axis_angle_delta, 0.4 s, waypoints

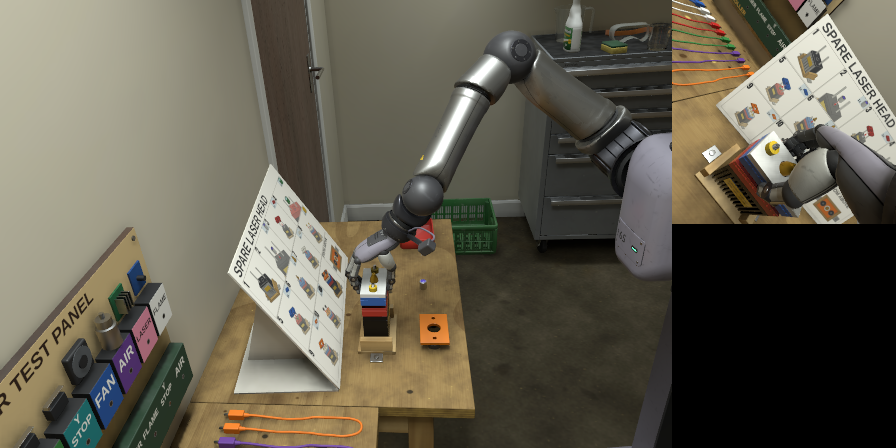R 556 -60 124, 0 0 -100, 100 -6 0, 41, tips 13 12 105, 18 66 105, 3 65 105, -11 64 102. Base. Camera 586 770 734, 3 -87 -49, -100 2 -10

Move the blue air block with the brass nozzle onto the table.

position: -0.1 -0.1 4.9; rotation: 0.20 -0.65 -0.73 0.2; gripper: 2.7; thumb: 0.1 1.9 -0.3; index: 0.0 -1.1 -0.2; middle: 0.0 -0.6 -0.1; ring: 0.0 -0.3 0.0
base: 0.0 0.0 0.0
